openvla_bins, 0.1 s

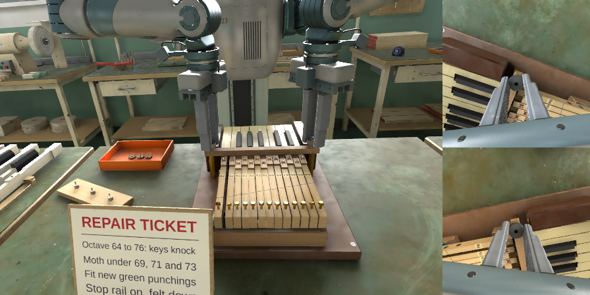R -25 -12 636, 7 89 45, 40 -44 80, 25. L 202 -19 615, 7 89 45, 42 39 -82, 24. Camera 372, -7 -89 -45

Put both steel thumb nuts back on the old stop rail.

128 128 128 131 167 147 0 128 128 128 131 166 147 0
